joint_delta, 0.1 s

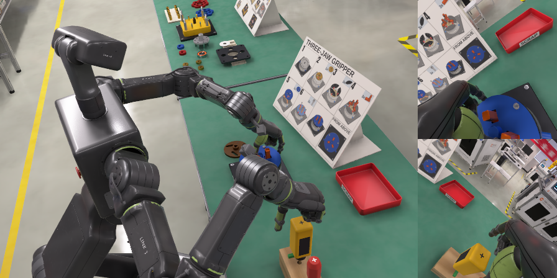R joints 139 105 -104 120 -98 91 -158, 340 -470 242, -1 1 -100, 99 -14 -1, 65, tips 15 -8 124, 15 101 125, 6 43 74, -10 40 66, -21 39 59. L joints 78 2 -79 87 49 -93 77, 481 -98 92, -15 1 -99, -99 6 15, 48, tips 15 -4 125, 15 -90 126, 6 -45 63, -10 -43 56, -22 -42 51. Torso joints 362. Base. Camera -37 -978 1003, 27 73 -63, 89 -44 -12

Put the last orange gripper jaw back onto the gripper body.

R500500500500500500500499t500500500i500500500m500500499r500500499l500500500 L497500498498498502500485t500480499i501521499m500500500r500500500l501501500 B500500500
